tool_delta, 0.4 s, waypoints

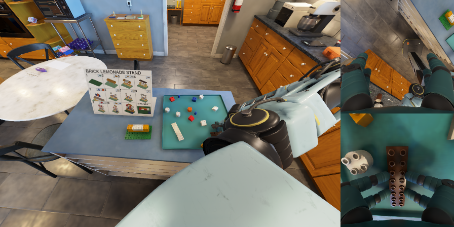R 316 647 330, 0 100 0, -11 0 99, 23, tips 19 -19 109, 19 20 109, -19 20 109, -19 -20 109. L -466 81 -81, 0 100 0, 75 0 66, 112, tips 19 66 131, 19 -66 131, -19 -66 131, -19 66 131. Base. Head -41 52. Camera 646, 0 79 61, 100 0 0

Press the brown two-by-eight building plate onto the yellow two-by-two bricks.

R501501488500500500482t500504498i500495498m500495498r500505498 L500500500500500500500 B500500500 E501500
